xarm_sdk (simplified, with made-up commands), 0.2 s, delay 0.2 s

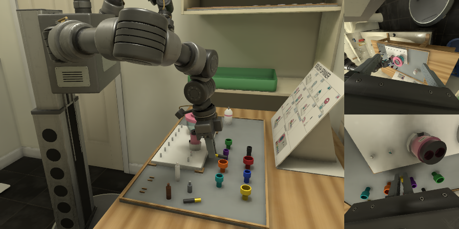R 517 -339 43, 20 0 -98, 26 96 6, 9. L 340 136 331, -6 -59 -80, 51 67 -53, 110. Base. Camera 420 -1072 440, -3 94 -35, 100 3 -2
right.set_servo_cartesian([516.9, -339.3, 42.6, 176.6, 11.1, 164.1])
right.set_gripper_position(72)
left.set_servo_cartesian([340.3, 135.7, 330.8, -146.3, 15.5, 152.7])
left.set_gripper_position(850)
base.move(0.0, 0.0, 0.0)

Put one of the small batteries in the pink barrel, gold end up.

right.set_servo_cartesian([501.3, -329.5, 107.0, 164.9, -15.7, 150.7])
right.set_gripper_position(50)
left.set_servo_cartesian([339.8, 135.8, 331.1, -146.3, 15.5, 152.7])
base.move(0.1, 0.0, 0.0)
